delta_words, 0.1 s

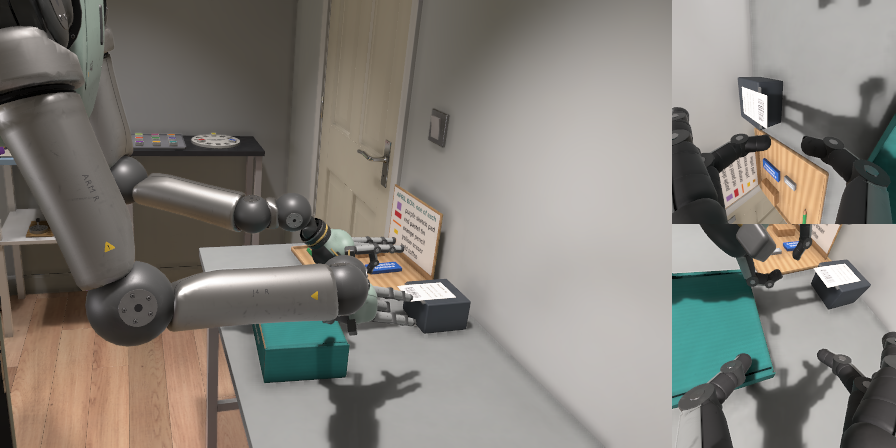R 82 559 1009, 15 66 73, 98 -20 -2, 76, tips 0 -47 145, 23 102 129, 0 46 146, -23 102 129. L 109 567 1188, 70 68 22, -66 73 -19, 30, tips 0 27 128, 23 -101 131, 0 -21 129, -23 -100 132. Base. Camera 695, 3 35 94, 100 -8 0

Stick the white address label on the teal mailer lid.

R left 2 down 1 ccw 1t500500500i500500500m500500500r500500500 L right 48 away 23 tipaway 1 tipright 5 open 5t500500501i500499498m500496502r500497497 B500500500
